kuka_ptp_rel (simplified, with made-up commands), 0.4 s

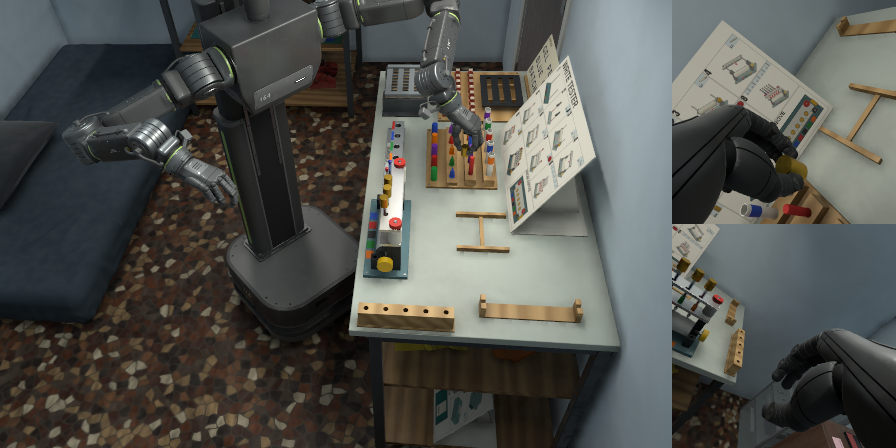R joints 140 105 -118 123 94 -56 -3, 440 -367 291, 31 14 -94, 85 40 34, 21, tips 13 22 105, 20 56 105, 6 57 105, -8 34 55, -18 32 50. L joints 109 47 -116 105 61 -72 91, 575 238 174, 0 0 -100, -90 -43 0, 13, tips 12 -27 105, 20 -53 106, 5 -53 106, -8 -35 48, -18 -35 44. Torso joints 700. Base. Camera 1363 -713 1190, -57 39 -72, 62 78 -7

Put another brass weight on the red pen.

R: PTP_REL {A1 0.00, A2 0.04, A3 0.00, A4 -0.02, A5 0.03, A6 -0.01, A7 -0.06}
R: GRIP(21.5)
L: PTP_REL {A1 8.01, A2 -10.99, A3 -3.31, A4 1.04, A5 8.34, A6 -2.21, A7 7.74}
L: GRIP(0.0)
